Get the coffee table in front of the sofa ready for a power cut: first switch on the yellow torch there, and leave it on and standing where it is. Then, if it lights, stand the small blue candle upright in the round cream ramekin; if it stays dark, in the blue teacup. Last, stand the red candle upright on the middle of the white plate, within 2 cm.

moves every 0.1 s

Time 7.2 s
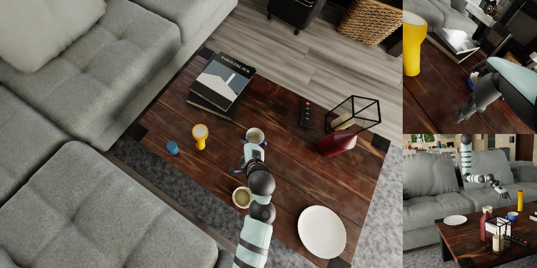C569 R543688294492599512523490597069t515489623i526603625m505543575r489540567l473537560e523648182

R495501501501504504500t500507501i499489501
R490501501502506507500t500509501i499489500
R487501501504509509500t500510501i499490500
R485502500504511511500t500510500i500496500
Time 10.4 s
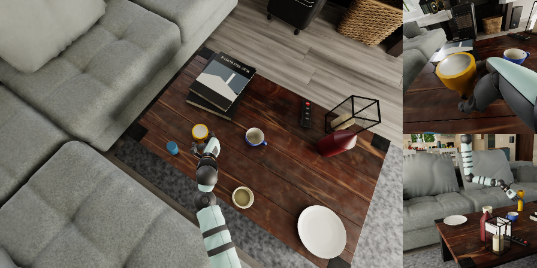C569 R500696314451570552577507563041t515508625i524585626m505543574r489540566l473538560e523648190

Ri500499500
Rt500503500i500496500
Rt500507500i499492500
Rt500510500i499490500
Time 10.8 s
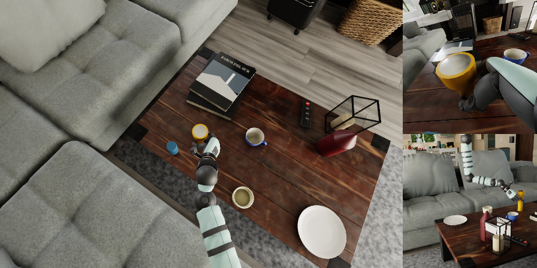C569 R500696314451570552577507563034t515512625i523579626m505543574r489540566l473538560e523648190

Rt500509500i500495500
Rt500507500i500495500
Rt500501500i499493499
Rt501512497i499481495m500500497r500500497l500500498
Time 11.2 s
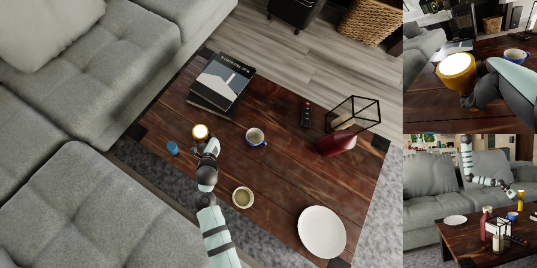C569 R500696314451570552577507563027t515517625i523573626m505544574r489540566l473538559e523648190

Rt502524494i498472491
Rt502526494i498476492m500500497r500500497l500500497
Rt503527493i498475492m500500497r500500497
Rt503524495i498477493m500500497r500500497l500500498
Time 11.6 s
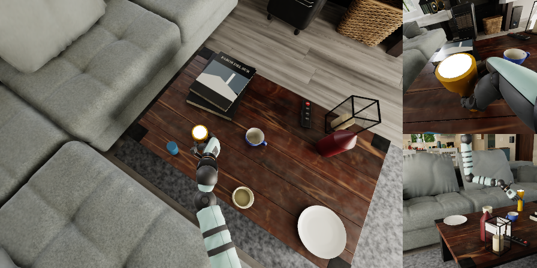C569 R500696314451570552577508563024t514518624i523571625m505544570r489540562l473538556e523648190

Rt503521496i498479495m500500497r500500497l500500498
Rt503517497i498481495m500500497r500501497l500500498
Rt503514498i499485497m500500497l500500498
Rt503509499i499489498m500500497r500501498l500501498
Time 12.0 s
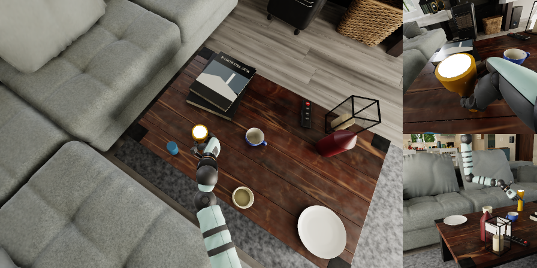C569 R500696314451570552577508563025t514518624i523571626m505544566r488541558l473538554e523648190

Rt502507499i499492498m500500497r500501498l500501498
Rt502505500i499494499m500501498r500501499
Rt501503500i499495499m500501501r500501501l500501500
Ri500496499m500500503r500500502l500500501
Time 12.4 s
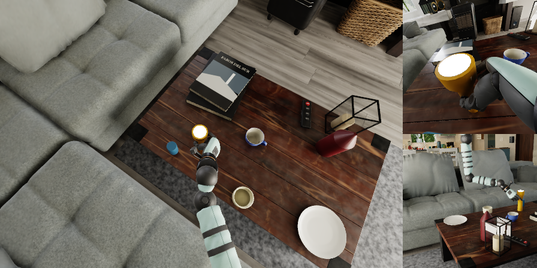C569 R500696314451570552577508563027t515516625i523571626m505544565r488542558l473539552e523648190

Rr500499503l500500502
Rt501506499i500495499m500500502
Rt501510499i499492499r500500501
Rt501505499i500496499m500500499r500500499l500500499
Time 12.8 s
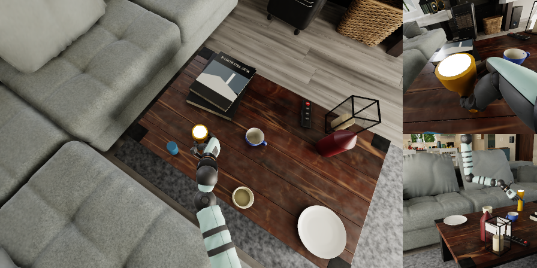C569 R500696314451570552577508563026t515517624i523572626m505544567r488541560l473539554e523648190

Rt500499500i500500499m500500499l500500499
R500500500500499500500i500501500
Rt500499500
Rt500499500i500501500
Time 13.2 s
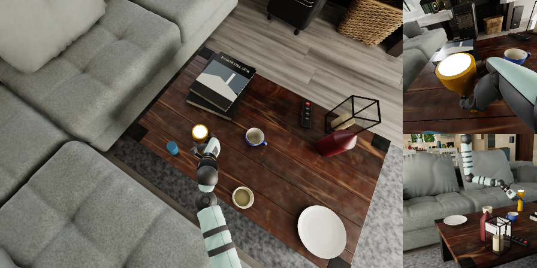C569 R500696314451570551577507564030t515514624i523574626m505544566r488541559l473539553e523648190

R500500500500499500500t500499500
Rt500495500i500505500m500500501r500500501
Rt500492500i501511500m500499504r500499504l500499503
Rt500491500i501512500m500499505r500499505l500499504
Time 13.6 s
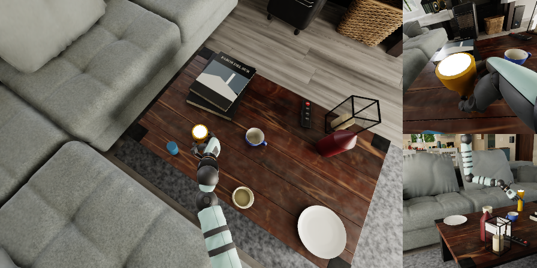C569 R500696314450570551576507564040t515508625i524582626m505543569r489540561l473538555e523648189

Rt500491500i501511500m500500505r500499505l500499505
Rt501493500i501508500m500500504r500500503
Rt500496500r500500502l500500502
R503499497t500504500i499496500m500500502
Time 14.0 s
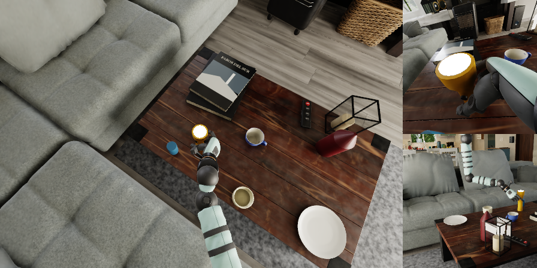C569 R500696314450570551576507564052t515500625i525591626m505543574r489540565l473538559e523648189

R510496490t500504500i500496500
R517493481t500504500i500496500
R521491472t500504500i500498500
R514491468499502499500t500506500i499493500m500500499
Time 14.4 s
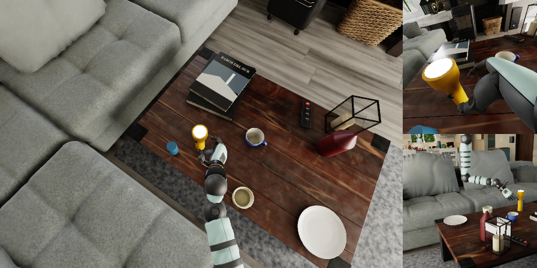C569 R508693304451571551577507564044t515506625i524586626m505543574r489540566l473538559e526648180

R495495467498504499500t500499500i500499500m500501500
R478498470498506499500t500499500i500500499m500500501
R469501478498507498500t500499500i500503500m500500501
R464502486498506498500
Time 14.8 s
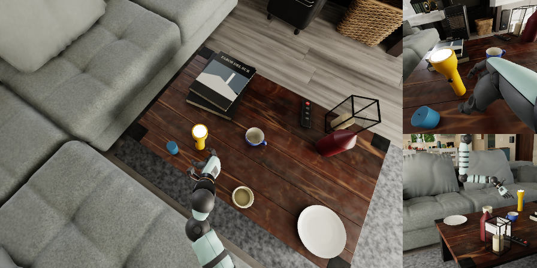C569 R499692292457573553582507557043t515506625i524585626m505544575r489540566l473538559e531648176

R458503497498506498500
R454503508497507497500
R453502515497507498500
R457501517497506498500
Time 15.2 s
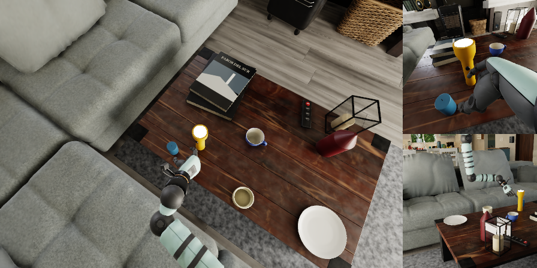C569 R480693296464576554587507548043t515507625i524586626m505544575r489540566l473538559e518648191

R468502514498504498500
R479501510498502499500
R489501505
R496500502499501500500
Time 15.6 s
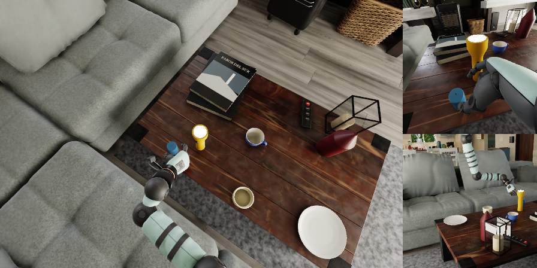C569 R472694299467578554589506545043t515507625i524586626m505544575r489540566l473538559e506646200

R499500500
hold
hold
R498506504
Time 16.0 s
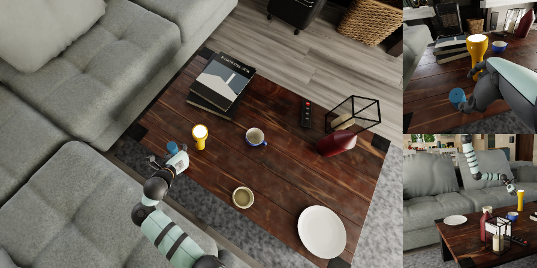C569 R471694300468578554589507545043t515507625i524586626m505544575r489540566l473538559e505645201

R494514510
R491519515501500500500
R490522515
R493522511
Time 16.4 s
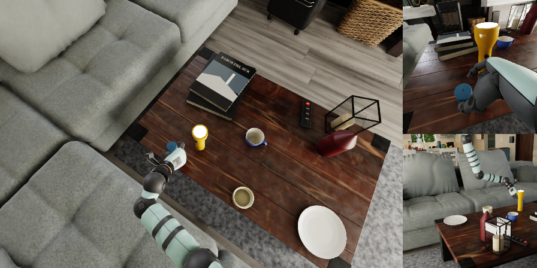C569 R468703305468578554589506545043t515507625i524586626m505544575r489540566l473538559e501644205

R496519508
R498512504
R499505501
hold
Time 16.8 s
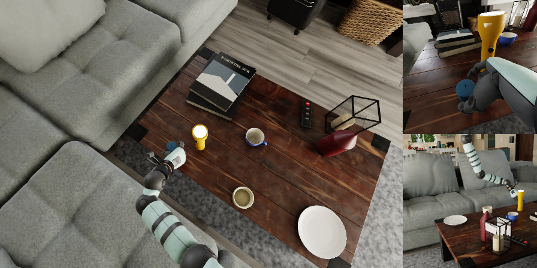C569 R467708307468578554589506545043t515507625i524586626m505544575r489540566l473538559e499642208

hold
hold
hold
Ri500498500
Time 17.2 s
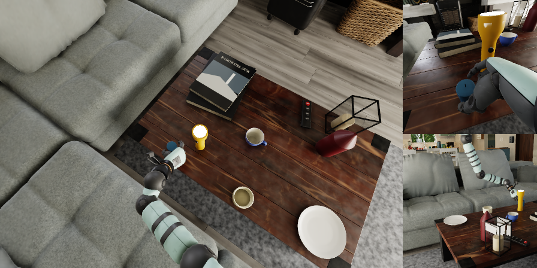C569 R467707307468578554589506545043t515507625i524586626m505544575r489540566l473538559e499642208

Rt500504500i500495500
Rt500507500i499492500
Rt500510500i499490500
Rt500509500i499490500
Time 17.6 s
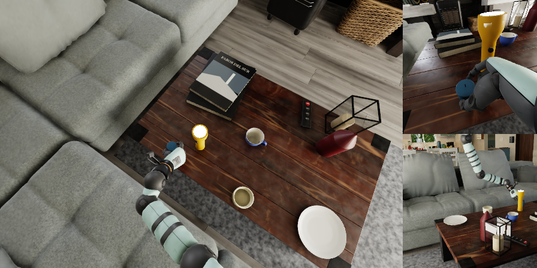C569 R467707307468578554589506545030t515515625i523576626m505544575r489540566l473538559e499642208

Rt500508500i500495500
Rt500497500
Rt500501499i499493498m500500498r500500499
Rt501507499i499488498m500500497r500500497l500500497
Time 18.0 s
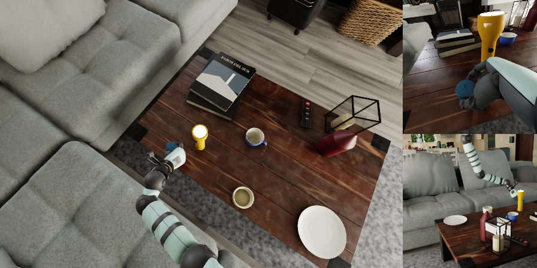C569 R467707307468578554589506545029t515514624i523573625m505544574r489540565l473538559e499642207

Rt501512498i499488497m500500497
Ri499490498m500500497r500500497
Rt501515498i499487497m500500497r500500497l500500498
Rm500500497l500500498
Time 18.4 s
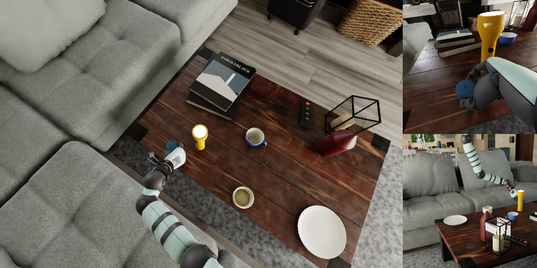C569 R467707307468578554589506545027t514515624i523572625m505544570r489540561l473538556e499642208

Rt502514498m500500497r500500497l500500498
hold
R500498500m500500497r500501497l500501498
R500488500
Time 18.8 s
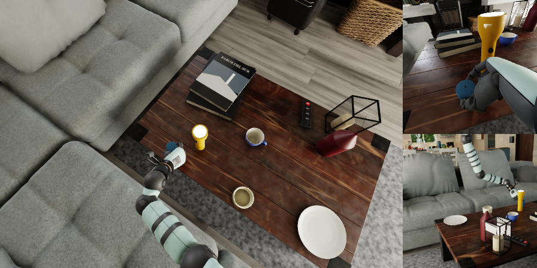C569 R467706307468578554589506545027t514516624i523572625m505544566r488541558l473538553e499642208

R501476499m500500497r500501498l500501498
R505466496
R514463491500501499500
R527474481500502499500t503513498m500501498r500502499l500501499
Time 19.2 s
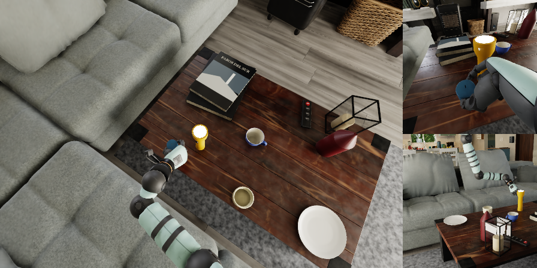C569 R471692304468578554590506544027t514516624i523572625m505544564r488541556l473539552e502644204

R537488474500502500500
R543497470500503500500
R544500470500503500500
R542500471500503500500
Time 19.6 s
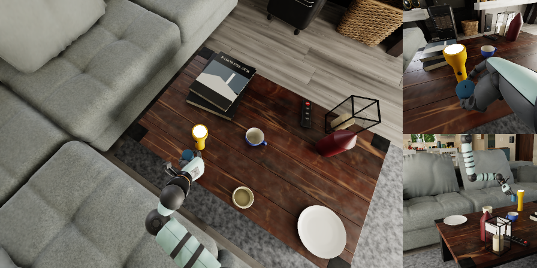C569 R490690291470578555591506540028t514515624i523572625m505545562r488543556l472540551e516648193

R542500470500503500500
R542501470501503500500
R543501470501503500500
R543500471500503500500
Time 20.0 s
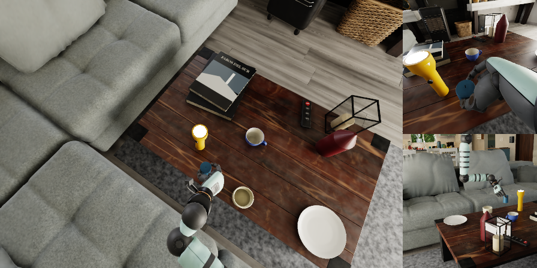C569 R509691278473578557593506536028t514515624i523572625m505545562r488543556l472540551e532648180

R542500471500503500500
R541501471500503500500
R542501470500503499500
R543500470
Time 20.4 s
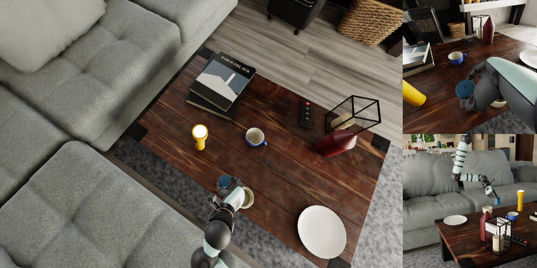C569 R528691265476578558594506533028t514515624i523572625m505545562r488543556l472540551e546643165

R541500472500502500500
R533500476500503500500
R525500482
R521500487501501500500
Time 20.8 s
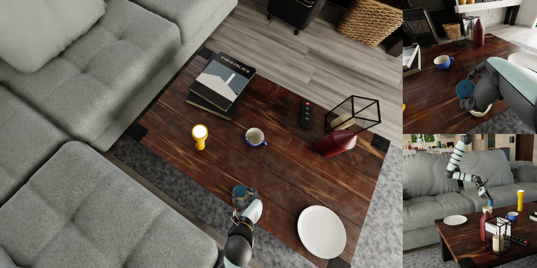C569 R542691255477578558595506530028t514515624i523572625m505545562r488543556l472540551e550636147

R518500487
R515500489500501500500
R508500493500501500500
hold
